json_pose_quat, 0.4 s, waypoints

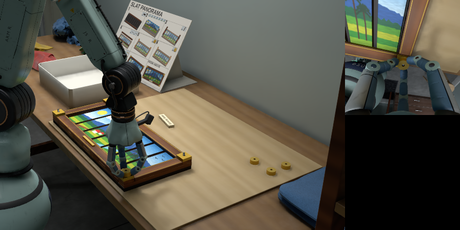R 190 -216 866, 1 0 -100, -29 -96 0, 22, tips 0 -18 147, 19 8 146, -14 12 147. Base. Camera -339 -1215 1561, 51 75 -43, 83 -55 2
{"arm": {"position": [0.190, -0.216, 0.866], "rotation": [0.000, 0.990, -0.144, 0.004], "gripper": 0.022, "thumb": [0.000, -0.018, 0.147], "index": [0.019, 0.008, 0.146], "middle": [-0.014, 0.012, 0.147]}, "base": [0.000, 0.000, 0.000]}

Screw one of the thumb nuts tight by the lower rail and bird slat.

{"arm": {"position": [0.190, -0.217, 0.866], "rotation": [0.000, 0.989, -0.146, 0.005], "gripper": 0.042, "thumb": [0.000, -0.028, 0.147], "index": [0.026, 0.014, 0.147], "middle": [-0.025, 0.015, 0.147]}}
